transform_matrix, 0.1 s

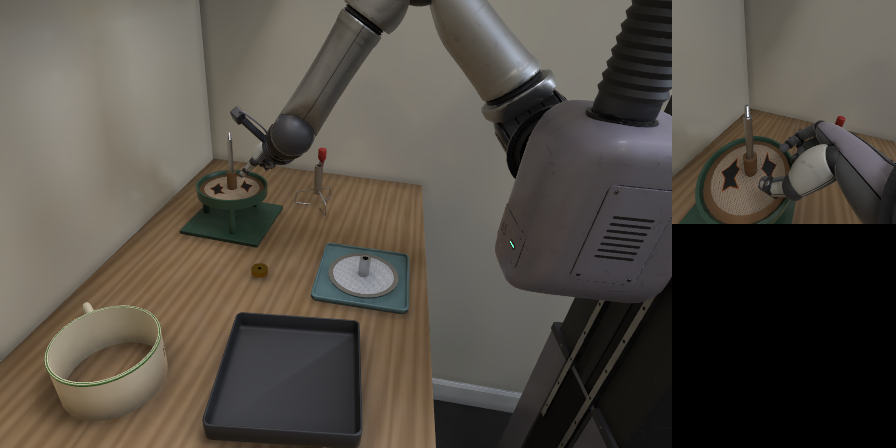R 545 -291 999, 65 -13 -75, -19 -98 1, 26, tips 13 13 105, 13 66 105, 6 37 62, -8 34 55. Base. Camera 326 477 1359, 4 -85 -52, -99 -9 7
matrix: 0.735 -0.189 0.651 0.545 -0.137 -0.982 -0.132 -0.291 0.664 0.008 -0.748 0.999; gripper: 0.026; thumb: 0.013 0.013 0.105; index: 0.013 0.066 0.105; middle: 0.006 0.037 0.062; ring: -0.008 0.034 0.055
base: 0.000 0.000 0.000

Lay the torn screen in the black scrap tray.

matrix: 0.697 -0.224 0.682 0.554 -0.159 -0.975 -0.157 -0.297 0.700 0.001 -0.714 0.997; thumb: 0.012 0.013 0.105; index: 0.013 0.065 0.105; ring: -0.008 0.034 0.056
